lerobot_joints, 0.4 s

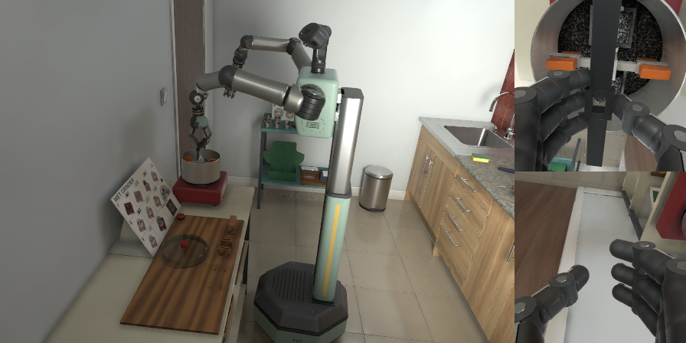R joints 140 62 -130 103 -76 17 22, 554 -396 466, 27 9 -96, -28 96 1, 19, tips 0 -19 145, 23 17 147, 0 18 147, -23 17 146. L joints 105 -2 -121 63 -69 32 -21, 602 1 303, -8 0 -100, 99 6 -8, 19, tips 0 18 144, 23 -15 146, 0 -19 147, -23 -15 146. Torso joints 875. Base. Camera 55 1762 1016, 13 -90 -43, -99 -16 5
{"right_j1.pos": 140.5, "right_j2.pos": 61.9, "right_j3.pos": -129.5, "right_j4.pos": 103.1, "right_j5.pos": -75.6, "right_j6.pos": 17.2, "right_j7.pos": 22.3, "right_grip.pos": 15, "right_thumb_x.pos": 0.0, "right_thumb_y.pos": -19.3, "right_thumb_z.pos": 145.0, "right_index_x.pos": 23.0, "right_index_y.pos": 17.3, "right_index_z.pos": 146.5, "right_middle_x.pos": 0.0, "right_middle_y.pos": 17.6, "right_middle_z.pos": 146.5, "right_ring_x.pos": -23.0, "right_ring_y.pos": 17.4, "right_ring_z.pos": 146.3, "left_j1.pos": 105.3, "left_j2.pos": -2.2, "left_j3.pos": -121.4, "left_j4.pos": 63.1, "left_j5.pos": -69.5, "left_j6.pos": 32.0, "left_j7.pos": -20.9, "left_grip.pos": 15, "left_thumb_x.pos": 0.0, "left_thumb_y.pos": 17.8, "left_thumb_z.pos": 144.5, "left_index_x.pos": 23.0, "left_index_y.pos": -15.4, "left_index_z.pos": 146.2, "left_middle_x.pos": 0.0, "left_middle_y.pos": -18.6, "left_middle_z.pos": 147.1, "left_ring_x.pos": -23.0, "left_ring_y.pos": -15.1, "left_ring_z.pos": 146.5, "t1.pos": 875.3, "forward.pos": 0.0, "left.pos": 0.0, "turn_left.pos": 0.0}

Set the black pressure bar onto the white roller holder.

{"right_j1.pos": 140.5, "right_j2.pos": 62.0, "right_j3.pos": -129.5, "right_j4.pos": 103.1, "right_j5.pos": -75.6, "right_j6.pos": 17.2, "right_j7.pos": 22.3, "right_grip.pos": 15, "right_thumb_x.pos": 0.0, "right_thumb_y.pos": -19.4, "right_thumb_z.pos": 145.0, "right_index_x.pos": 23.0, "right_index_y.pos": 17.2, "right_index_z.pos": 146.6, "right_middle_x.pos": 0.0, "right_middle_y.pos": 17.9, "right_middle_z.pos": 146.6, "right_ring_x.pos": -23.0, "right_ring_y.pos": 17.4, "right_ring_z.pos": 146.2, "left_j1.pos": 101.7, "left_j2.pos": -3.2, "left_j3.pos": -122.4, "left_j4.pos": 61.0, "left_j5.pos": -67.2, "left_j6.pos": 29.6, "left_j7.pos": -20.7, "left_grip.pos": 3, "left_thumb_x.pos": 0.0, "left_thumb_y.pos": -12.3, "left_thumb_z.pos": 127.9, "left_index_x.pos": 23.0, "left_index_y.pos": 0.4, "left_index_z.pos": 139.5, "left_middle_x.pos": 0.0, "left_middle_y.pos": 0.5, "left_middle_z.pos": 139.2, "left_ring_x.pos": -23.0, "left_ring_y.pos": 0.8, "left_ring_z.pos": 139.9, "t1.pos": 875.3, "forward.pos": 0.0, "left.pos": 0.2, "turn_left.pos": 0.0}
